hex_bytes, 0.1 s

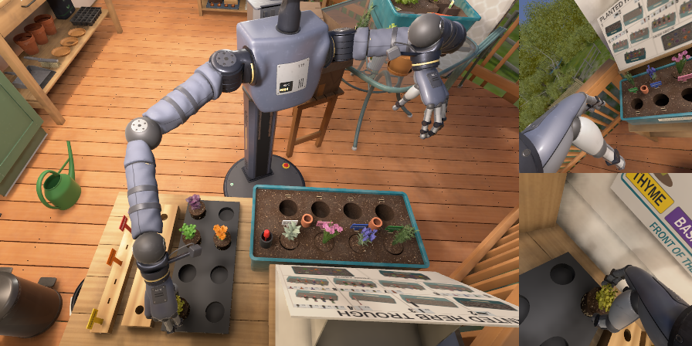R -198 818 117, 0 100 0, 21 0 -98, 54, tips 15 13 124, 24 81 125, 7 82 126, -10 40 66, -21 39 60. L 440 507 547, 0 100 0, -41 0 91, 96, tips 15 12 123, 21 -106 124, 4 -106 125, -13 -107 122, -28 -104 102. Base. Camera 1699, 3 82 57, 100 -4 0

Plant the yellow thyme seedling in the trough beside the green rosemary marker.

80080580680080080071A800800800800800800800800800800800800800800800800800800800800800000800800800800800800800800800800800800800800800800800800
